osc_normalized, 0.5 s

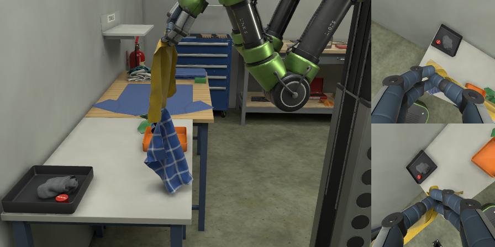R 557 -13 563, 54 0 -84, -54 -76 -35, 0, tips 0 -5 145, 12 4 146, -12 5 147. L 557 208 563, 54 0 -84, 33 -92 21, 0, tips 0 2 143, 12 -6 146, -12 -3 146. Base. Camera 505 1130 686, 0 -93 -37, -100 -1 1

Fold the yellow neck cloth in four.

[-0.009, 0.010, 0.004, -0.002, -0.004, 0.000, 0.99, 0.000, 0.000, 0.000, 0.000, 0.000, 0.000, 0.000, 0.000, 0.000, -0.009, 0.010, 0.002, 0.000, 0.000, 0.000, 1.00, 0.000, 0.000, 0.000, 0.000, 0.000, 0.000, 0.000, 0.000, 0.000, -0.002, 0.002, 0.001]
